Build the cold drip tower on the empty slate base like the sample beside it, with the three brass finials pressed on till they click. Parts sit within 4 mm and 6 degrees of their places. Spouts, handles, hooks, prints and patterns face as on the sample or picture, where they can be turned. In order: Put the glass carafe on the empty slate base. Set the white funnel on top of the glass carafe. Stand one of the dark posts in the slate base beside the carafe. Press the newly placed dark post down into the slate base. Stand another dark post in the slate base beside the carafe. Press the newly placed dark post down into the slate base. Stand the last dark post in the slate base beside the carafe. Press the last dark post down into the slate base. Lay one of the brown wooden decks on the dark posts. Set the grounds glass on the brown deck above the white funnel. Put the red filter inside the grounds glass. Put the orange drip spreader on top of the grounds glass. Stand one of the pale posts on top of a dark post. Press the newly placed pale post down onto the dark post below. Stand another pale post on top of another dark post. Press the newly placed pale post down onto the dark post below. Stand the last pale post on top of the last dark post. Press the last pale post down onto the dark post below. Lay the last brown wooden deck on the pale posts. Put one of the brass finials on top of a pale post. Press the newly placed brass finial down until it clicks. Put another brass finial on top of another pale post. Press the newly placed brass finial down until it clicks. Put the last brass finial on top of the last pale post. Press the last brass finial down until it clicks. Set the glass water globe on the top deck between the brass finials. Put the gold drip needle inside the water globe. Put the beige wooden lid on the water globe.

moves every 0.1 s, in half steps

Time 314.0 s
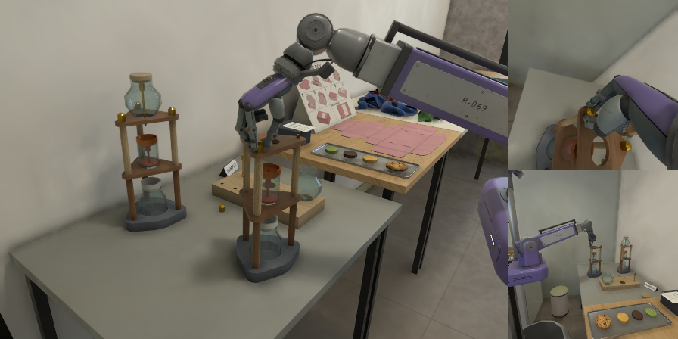C523 R508568431500600500405500468014t515533622i523561623m506562623r491530572l482531564e557526439

R500506500t500502500r501500500
R500506500t500501500i500499500m500499500r500500499l501500500
Rt500501500i500501500m500501500r500500499l500500499
Rt500499500
Ri500502500m500502500
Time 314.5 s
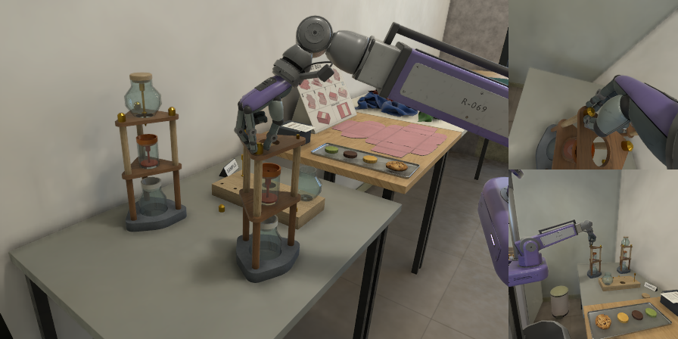C523 R508569431500600500405500468016t514531622i524562623m506563623r492530572l482531563e556527439

Rt500498500m500502500
Rt500497500i500503500m500504500
Ri500504500m500504500r500500503l500500503
Rr500501503l500500504
Rm500501500r500501503l500501506
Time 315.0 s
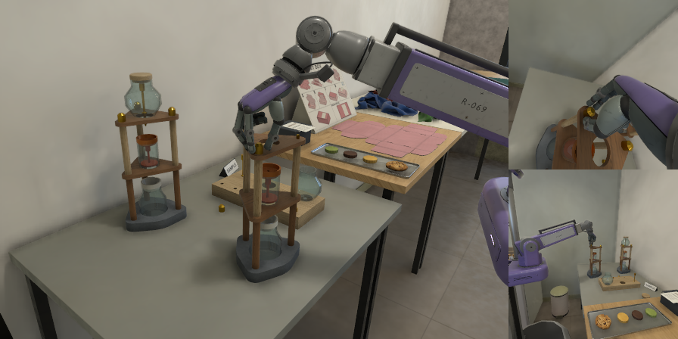C523 R508570431500600500405500468023t514529622i524566623m506567623r492530574l482531566e557527439

Rt501499500r500501503l500501504
hold
Rr500500502l500501502
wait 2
R501486501
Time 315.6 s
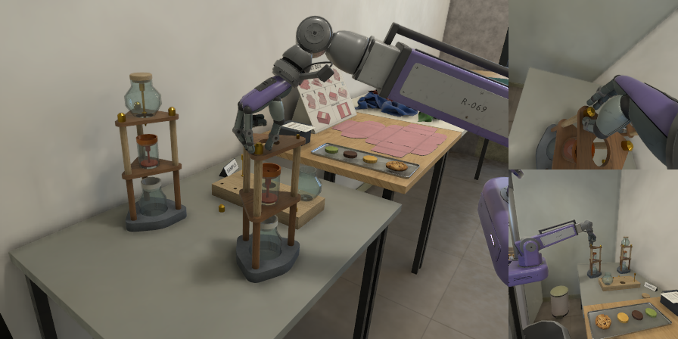C523 R508570431500600500405500468024t515528622i524567623m506568623r492531578l482532570e557527439

R502472504500502500500t500498500i500502500m500501500
R499462516500506500500t500497500i500503500m500502500
R496458531500512500500t500498500
R488454557500518500500
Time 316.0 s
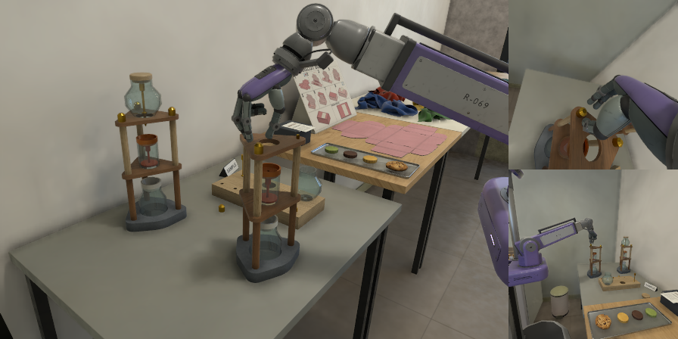C523 R507563434500600500404500472029t515526622i524569623m506569623r492531578l482532570e556522440

R481456580500524500500
R476466600500526500500
R475478610501522501500
R473500614501518501500
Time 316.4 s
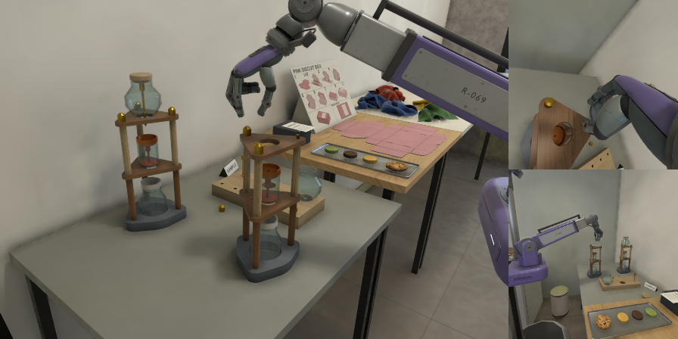C523 R503556452500600500401500488029t515526622i524570623m506569623r492531578l482532570e552516452

R473520611501516501500
R473544603500512500500
R474560596500510500500
R475576586501508501500
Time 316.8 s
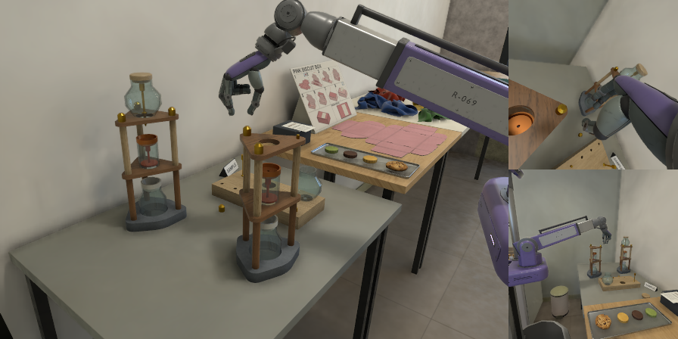C523 R497564473500600499400500497029t515526622i524570623m506569623r492531578l482532570e547521468

R476584576501508501500
R477592569501510501500
R477596563501512501500
R480600557503516500500
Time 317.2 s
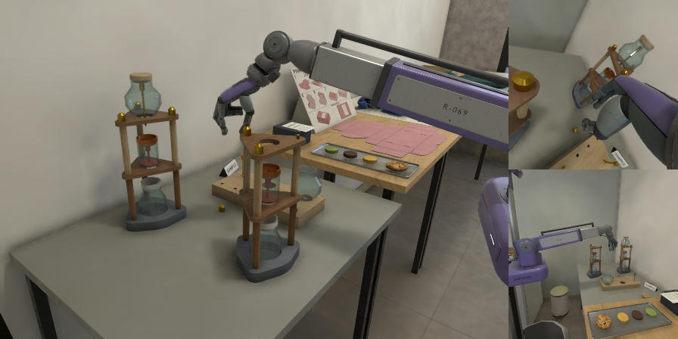C523 R493582488500600499400500504029t515526622i524570623m506570623r492531578l482532570e542536479

R481602550503520500500
R481606545501522501500
R482608543500524500500
R483610539500530500500
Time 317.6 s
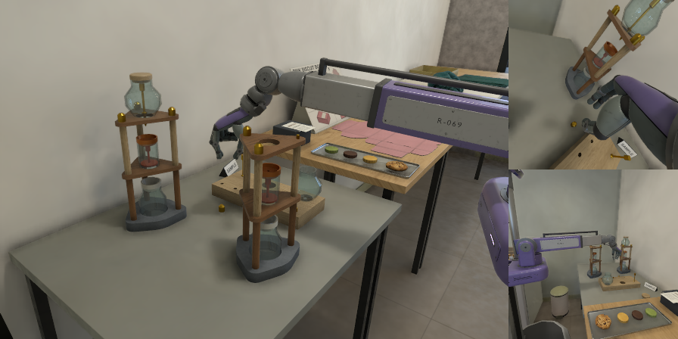C523 R488603498500600499402500518029t515526622i524570623m506570623r492531578l482532570e538554484

R484610535501534501500
R486610530501534501500
R486606530501534501500
R488594525501532501500
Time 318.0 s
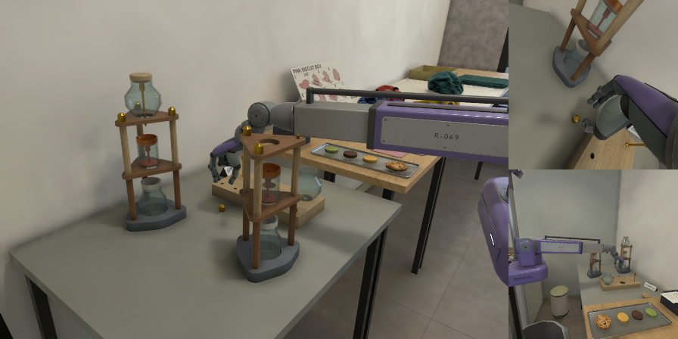C523 R485625505500600499409501541029t515526622i524570623m506570623r492531578l482532570e534572485

R489578517501528501500
R495558509503518500500
R499538504
R501518501500502500500
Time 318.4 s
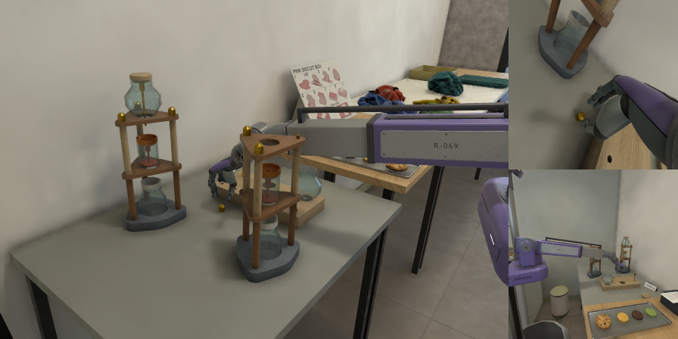C523 R483638508500600500415500553029t515526622i524570623m506570623r492531578l482532570e531583484

hold
R501498499
hold
hold
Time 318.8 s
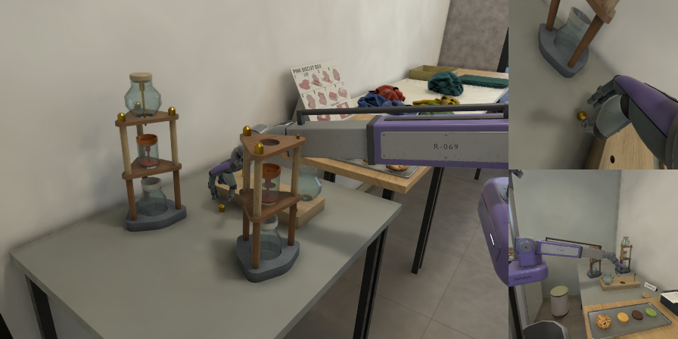C523 R483639508500600500415500553029t515526622i524570623m506570623r492531578l482532570e531584484

hold
R503506500
R503514500
R501524499
R500530500
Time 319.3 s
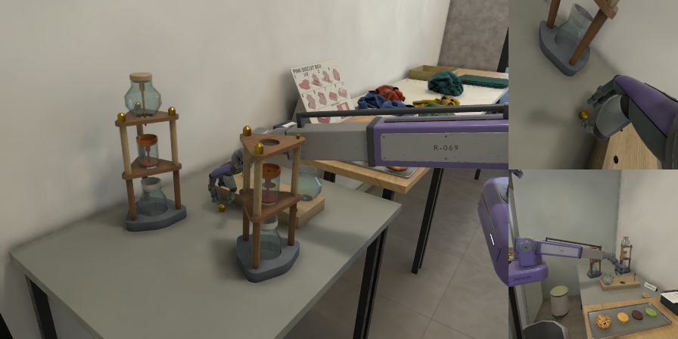C523 R483641507500600500415500553029t515526622i524570623m506570623r492531578l482532570e531587484

R503528500
R503522500
hold
hold
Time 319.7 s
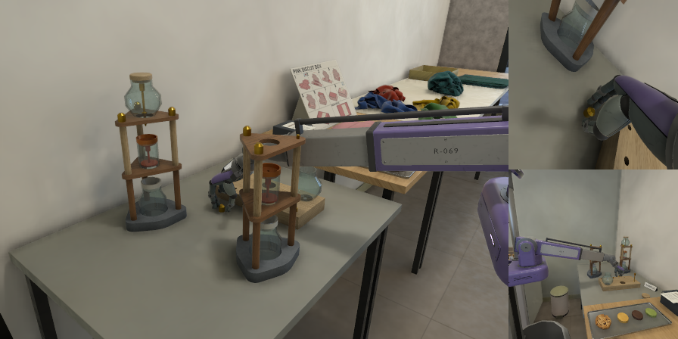C523 R483646507500600500415500553029t515526622i524570623m506570623r492531578l482532570e531591484

hold
R501498501t500504500i500497500m500495500
Rt500505500i500493500m500494500
Rt500505500i500495500m500494500
Rt500504500i500495499m500494499
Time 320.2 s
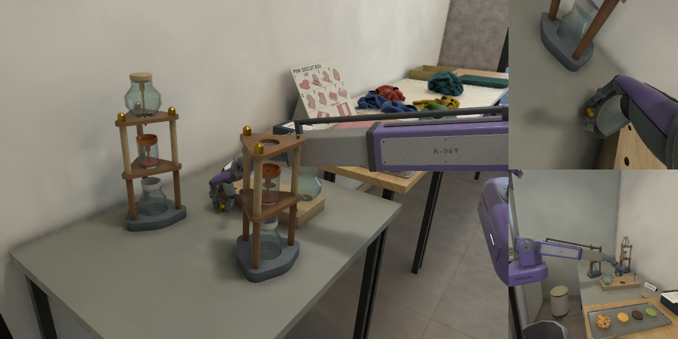C523 R483646508500600500415500553019t515530622i524564623m506564623r492531578l482532570e531591484

Rt500504500i500496499
Rt500504500m500498500
Rt500503498i500501500m500498499r500500499l501500500
Rt501507497i499499500m500496498r500499496l501499496
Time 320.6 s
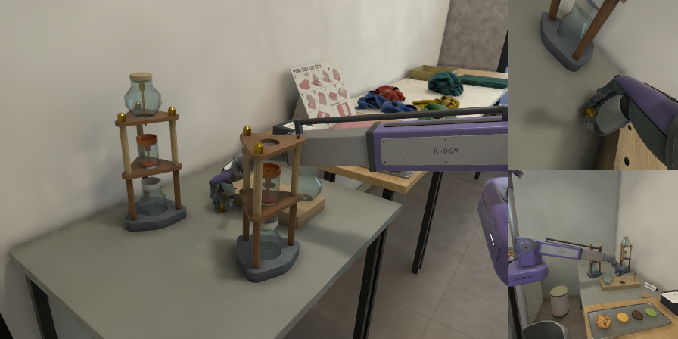C523 R483646508500600500415500553014t515533622i524562622m506562623r492531578l482532570e531591484

Rm500495498l502499496
Rt500506498i500497499r500499496l502499496
Rr500499496l502500496
Rr500499496l501499496
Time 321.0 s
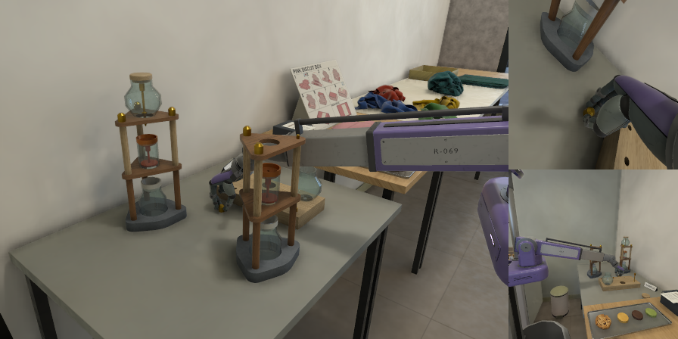C523 R483646508500600500415500553013t516533621i524561622m506561623r492530574l483531565e531591484

Rt500506498i499498500m500495498r500499496l501499496
R503496500t500507498r500499496l500499496
R503486500i499497500r500499496
R503470500500502500500m499494498r500499496l500500498
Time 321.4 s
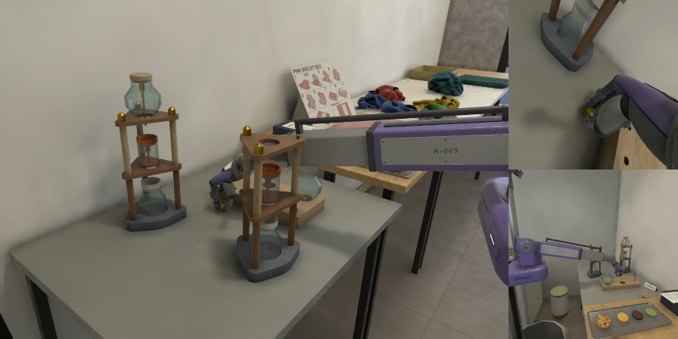C523 R484646507500600500415500553013t516534621i523562623m507561623r492529569l483530560e531590484

R507446501500508500500t500508498i500496499r500499496l501501498
R511424502501514501500t500509498m499493498r500500496
R517404499500520500500i500496499l500501499
R522392496500524500500t500510496
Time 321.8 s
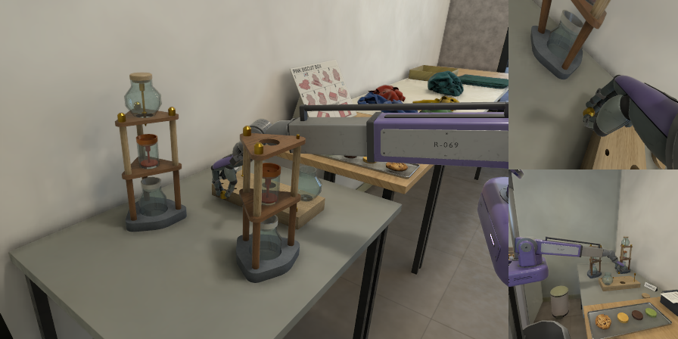C523 R485632508500600500420500560012t516533622i524561622m506560623r492528566l484531557e532579482

R527386492500526500500t500511496i499495499r500501498
R529386486501526499500m500493497r500501498
R532388478501528499500
R536392470500528500500r499500498
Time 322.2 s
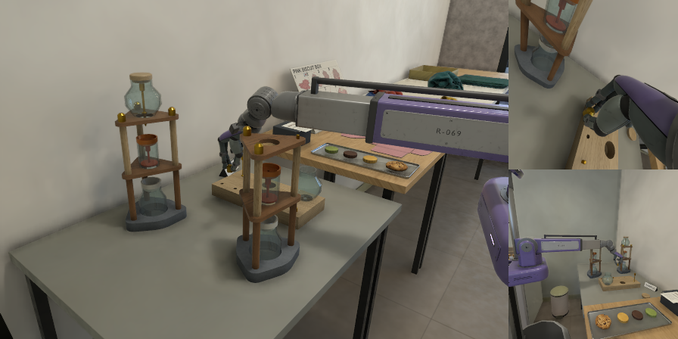C523 R491610505500600500432500574012t516534621i524561623m506560623r492529564l483531557e535560476

R540396463500530500500t499509497i499496499m500494497
R542400457500530500500t499508497
R545404452499530499500t499508498m500495498
R549408444499530499500t500510497m500494498
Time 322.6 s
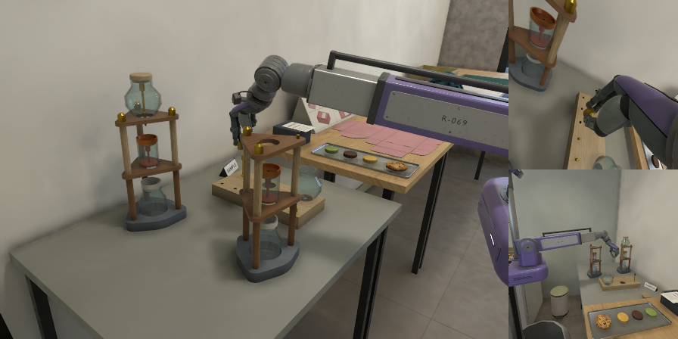C523 R499590497499600500449500586012t515533622i523560622m506560623r492529564l483531556e539543465

R553414440499532499500t500511496
R554420436500532500500m500493497
R555426431501532499500
R558432426500534497500
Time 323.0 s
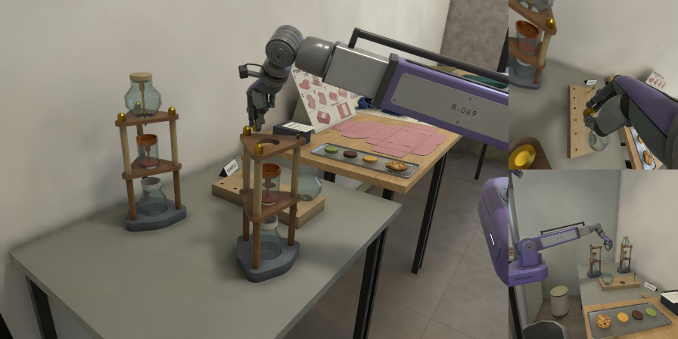C523 R509573484499600501469499595012t515534622i523561622m506560623r492529564l483531556e545530451

R562438421499534499500
R565448418499534499500
R565460415499532499500
R563472414499530499500
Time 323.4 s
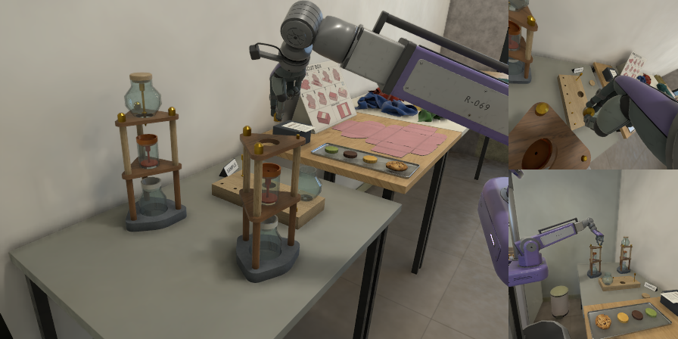C523 R521563468499600501493499600012t515534621i523561622m506560623r492529564l483531556e551522436

R555492426499522499500
R544508443497512497500
R527520465
R513524482
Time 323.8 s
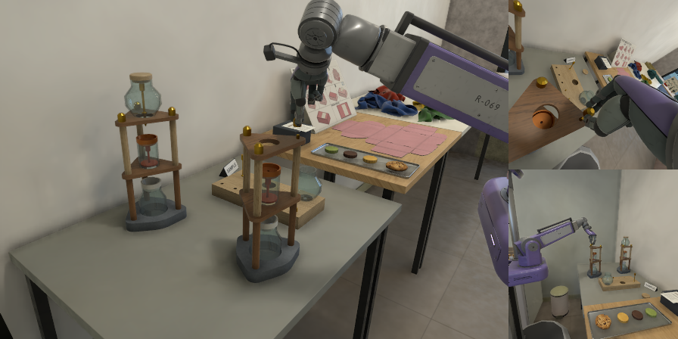C523 R530563455499600500503500600012t515534621i523561622m506560623r492529564l483531556e557522426

R504518496
hold
R501500501
hold
hold
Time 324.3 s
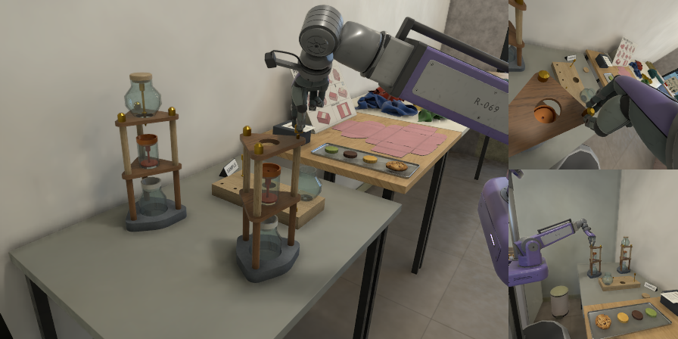C523 R531566454500600500503500600012t515534621i523561622m506560623r492529564l483531556e557524425

hold
R501502501
R501506501
R501510501
R501510501
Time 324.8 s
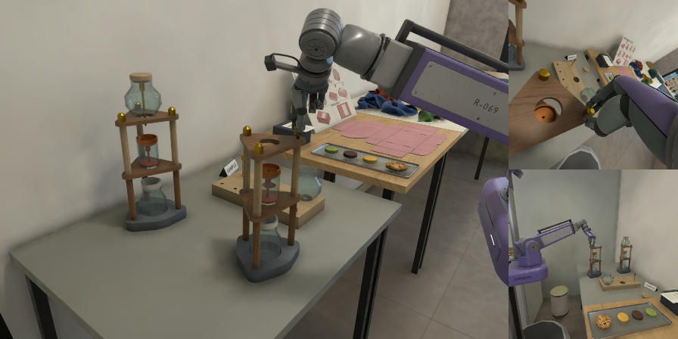C523 R531567454500600500503500600012t515534621i523561622m506560623r492529564l483531556e557525425

R501510501t501510497i500495499
R501510501
hold
hold
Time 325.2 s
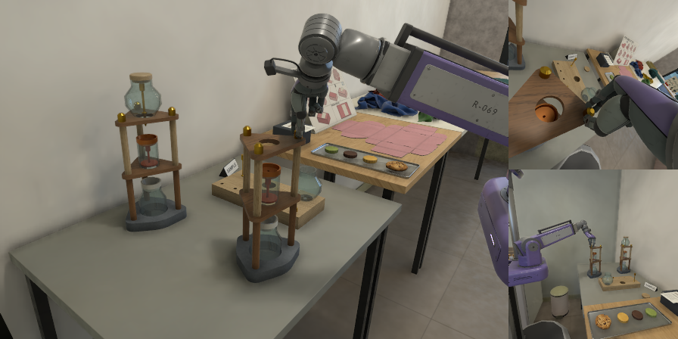C523 R530569454500600500503500600012t515533622i524560622m506560623r492529564l483531556e557527425

Rt501508498i499498500m500494498
Rt501506498i499499500m500495498
Ri499500500m500496498r500501499l501500502
R501500501t500503499m500498499l500500501
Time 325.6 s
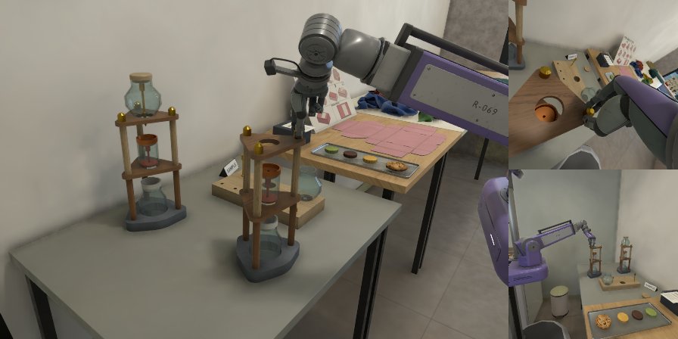C523 R530569454500600500503500600013t516533622i523561623m507560623r492529564l483531557e557527425

Rt499500500i500499500m499500500r500499500l500500499
Ri501500500m500501500r500499500l500500499
Rt500499500
Ri500501500m500501500
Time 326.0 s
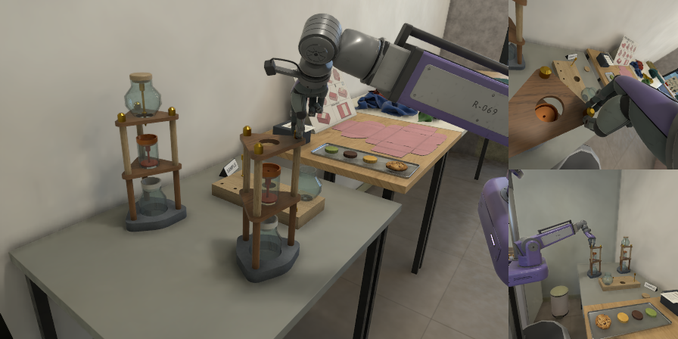C523 R530569454500600500503500600015t515531622i524561623m506561623r492528564l482531556e557527425

Rt500499500i500502500m500501500
Rt500498500i500503501m500503500
Ri500502500m500502500
Rt500499500i500502500m500502500r500500503l500500505
Rt500501500r499502506
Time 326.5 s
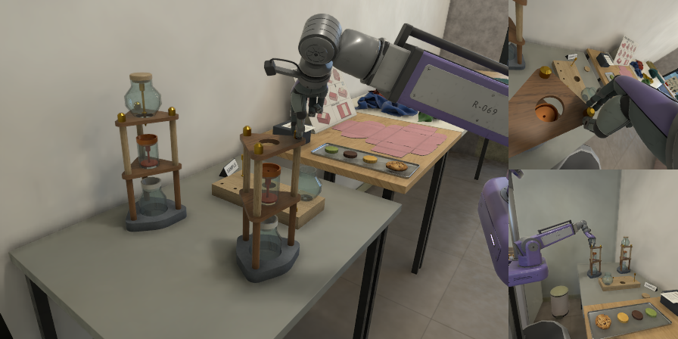C523 R530569454500600500503500600020t515529622i524564623m506564623r492528567l482531558e557527425

R501496501r499502507l500500506
R501488501r500501505l500501509
R501484501r500501503l500501506
R501482501r500501503l500502504
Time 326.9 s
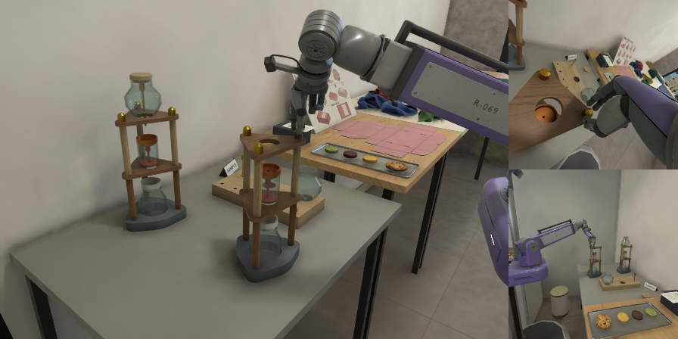C523 R530567454500600500503500600019t515530622i524565623m506565623r492530574l482532566e557526425

R501486501r500501503l500501502
Rr500501503l500501502
hold
Rt500502500i500499500m500498500r500500502l500500503
Rt500506500i500496500m500494500
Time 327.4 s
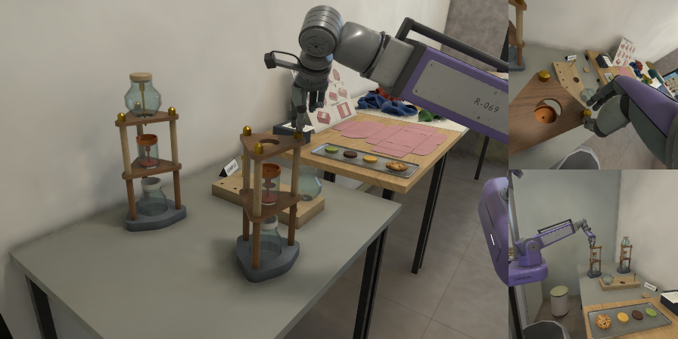C523 R530566454500600500503500600019t515531622i524564623m506564623r492532577l482533569e557524425

R501498501i500496500
Rt500505500i500496500m500495500
Ri500496499
Rt500505498i499497500m500496499r500500499l501500500
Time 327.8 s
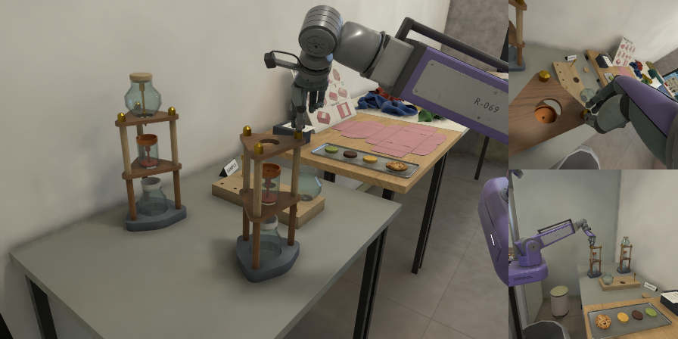C523 R530566454500600500503500600005t515538622i524558622m506557623r492531579l482532570e557524425

R501500501t500501500i500499500m500499500
R501504501t500503499i500502500m500499499
R501510501t500499501i500499500m500501500l500500501
R501514501m500502500
R501518501
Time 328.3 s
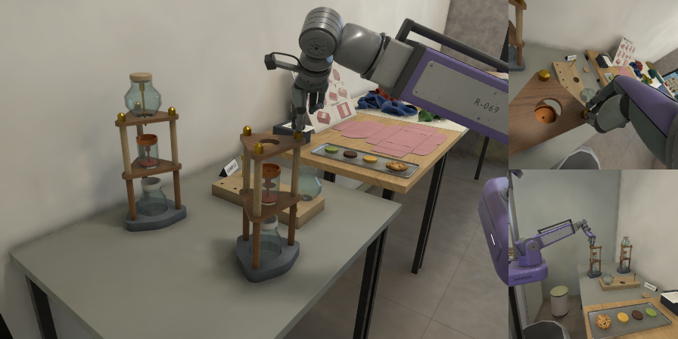C523 R530566454500600500503500600004t515539622i524558622m506556622r492531578l482532570e557525425

R501524501500500500500t499499500
R499526501m500501502
R499522501
R499522501t500502500i500498500m500501500
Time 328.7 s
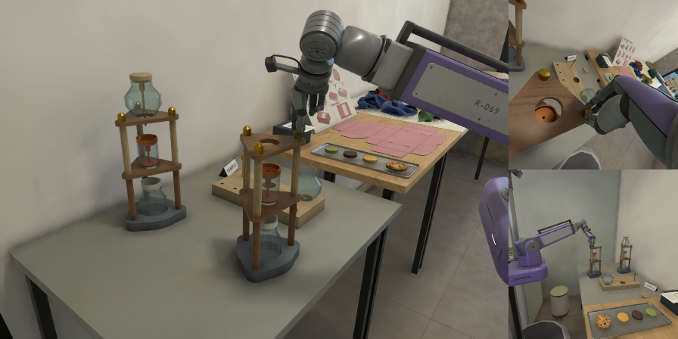C523 R531567454499600501503499600005t515538621i524557622m506557623r492531578l482532571e557526425

Rt501507498i499496499m500498499r500499497l501500498
Rr500499496l501499496
Rr500499496
R500516503m500498499r500499496l501499496
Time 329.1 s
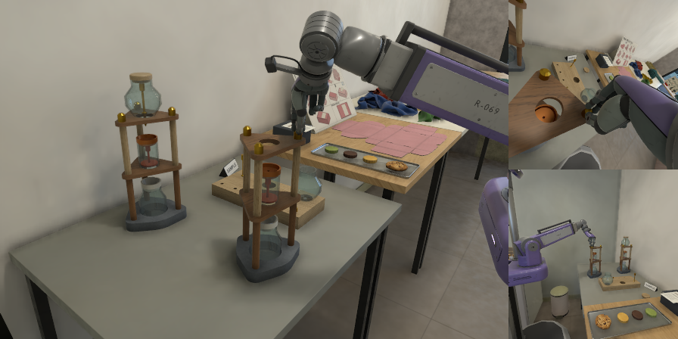C523 R530568454499600501503499600004t515539621i524557622m506558622r492530575l482531567e557526425

R501508501r500499496l501500497
R501500501
R501492501r500499496l501500498
R500490503t500503500i500498500m500499500r500500499l501500500
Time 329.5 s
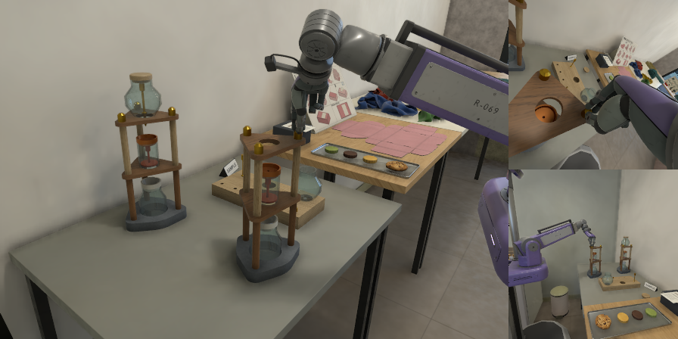C523 R530567454500600500503500600003t515540621i523556622m506558622r492529571l483531563e557525425

Rt500499500i500501500m500499500r500500501l500500501
Ri500503501m500501500
Rt500497500i500503501m500502500
Rt500494500i500506501m500506500r500501503l500501502
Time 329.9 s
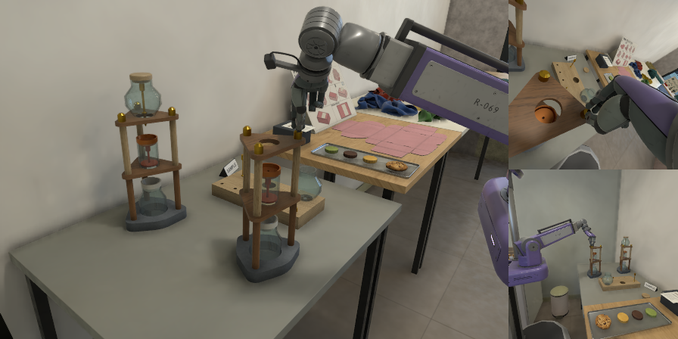C523 R530566455500600500503500600004t515539621i523558622m506558622r492529572l482531564e557525425

Rt500491501i500508501m500507501l500500504
Rr499501503l500501505
Rr499501503l500501502
Rm500501500l500501502
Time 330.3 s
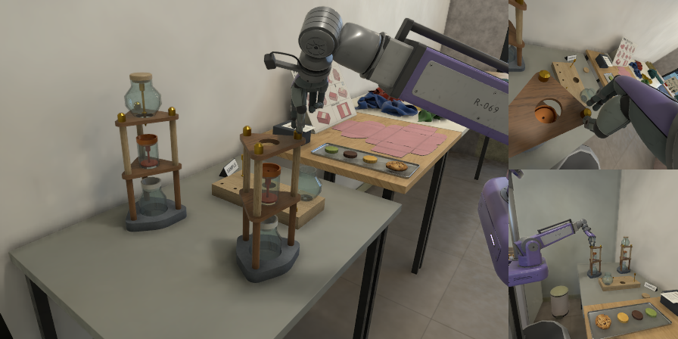C523 R530566455500600500503500600020t515530622i523565623m506565623r491531578l482532569e557525425

Rm500501500l500501502
hold
R501500501
R501502501l500500501
hold
R501504501
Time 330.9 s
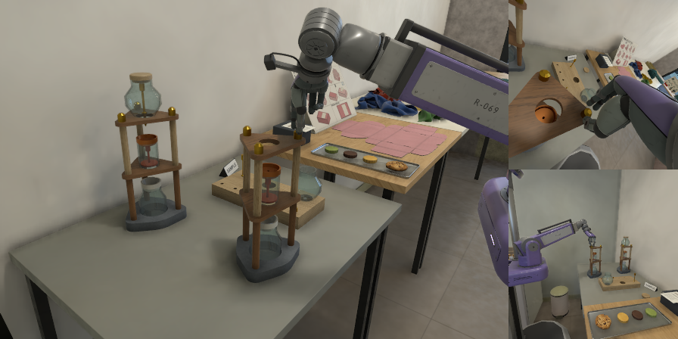C523 R530566454500600500503500600021t515530622i523565623m506566623r491531578l482532570e557525425

R501508501
R501512501
R503512503
R504510501
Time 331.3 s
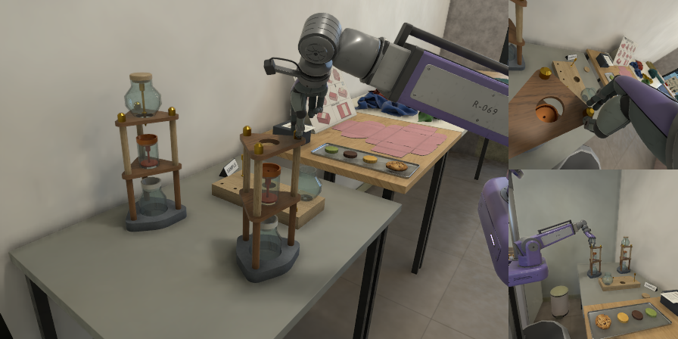C523 R530569455500600500503500600021t515530622i523565623m506566623r491531578l482532570e557527425

hold
hold
Rt500501500i500496499m500498500
Rt500505500i500495499m500495500
Rm500495500
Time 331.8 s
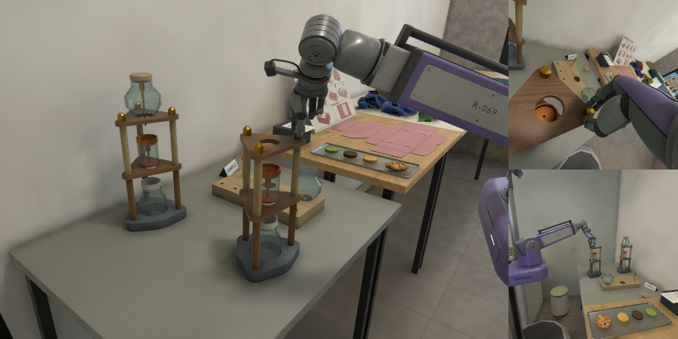C523 R530569454500600500503500600015t515532622i523562623m506562623r491531578l482532570e557527425

R501500501t501500500i500501500m500499500
Rt501504499i500499500m500499499r500500499l501500500
Rt501508497i499496499m500497498r500499496l501500497
Rt501511496i499495499m500495498l502499496
Rr500499496
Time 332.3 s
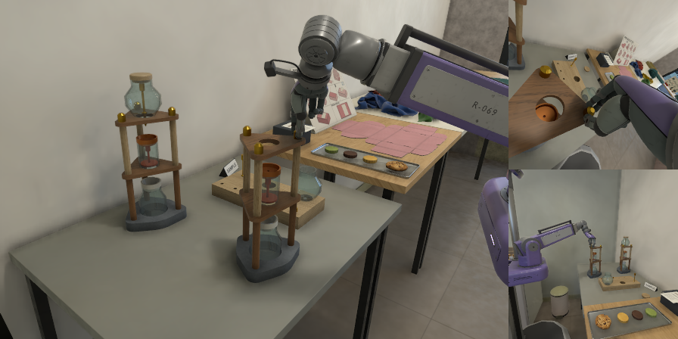C523 R530569454500600500503500600012t515534621i523562623m506561622r491531575l483531566e557527425

Ri499494499m500495498r500499496l502500496
Rr500499496l501499496
Rr500499496l501499496
Rr500499496l501499496
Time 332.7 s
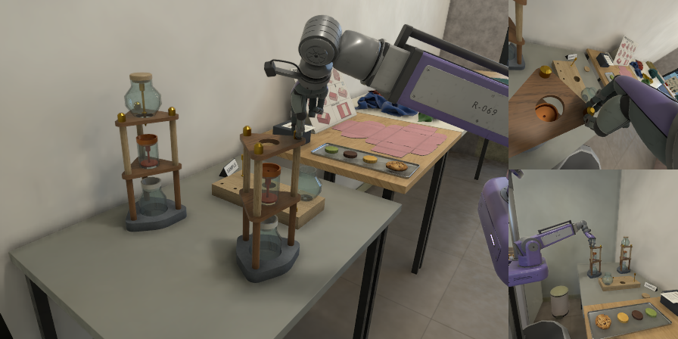C523 R530569454500600500503500600012t515534621i523561623m506561622r492529571l484530561e557527425

Ri500495499r500499496
Rr500499496l500500498
R501496501t500507498i500496499m500497499r500499496l500501498
R501492501t500506498i499497499m500498499r500500496
R501490501t500504499i499498500m500499500l500501500
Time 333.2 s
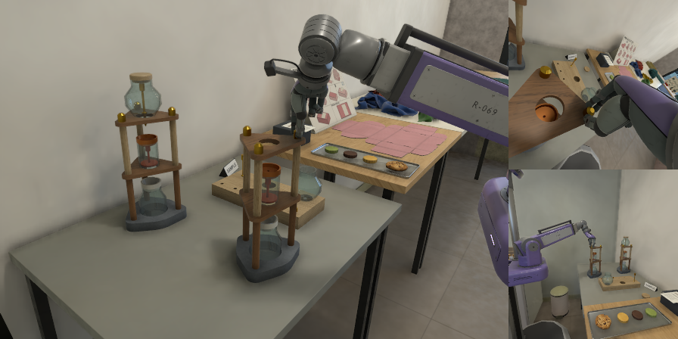C523 R530569454500600500503500600013t515534621i524561623m507561622r492528566l483531557e557527425

Rr500501499l500500503
Rt500503500i500498500r500501500l500500504
Rt500503499r500501502l501500505
Rt500503499i500499500r500501502
Rm500499500r500500502l500500504
Rt500502499
